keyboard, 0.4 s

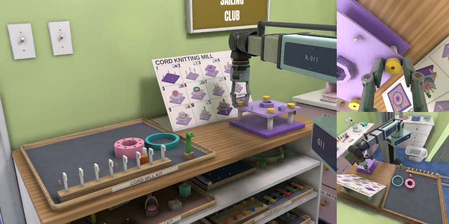R 260 324 1199, 0 100 0, -94 0 33, 34. Base. Camera 421, -1 28 96, 100 5 0

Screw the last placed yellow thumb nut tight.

> q7
